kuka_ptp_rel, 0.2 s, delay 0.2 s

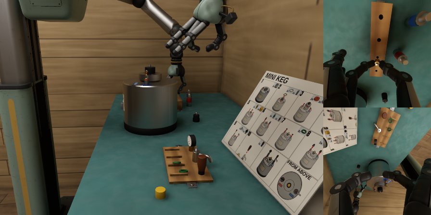R joints 112 51 -120 94 -71 30 -71, 526 -288 341, -13 28 -95, -91 -41 1, 23, tips 0 -21 129, 23 102 129, 0 19 131, -23 103 129. L joints 84 43 -124 82 -51 0 -49, 534 333 88, 1 0 -100, 100 0 1, 6, tips 0 13 145, 23 -78 145, 0 -11 146, -23 -86 141. Torso joints 826. Base. Camera 355 -1030 388, 7 96 -28, 100 -7 0

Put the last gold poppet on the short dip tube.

L: PTP_REL {A1 0.05, A2 0.06, A3 0.01, A4 0.11, A5 -0.04, A6 -0.03, A7 0.02}
L: GRIP(0.0)
L: SET_ring({ring_x 0.0, ring_y 1.5, ring_z 0.6})
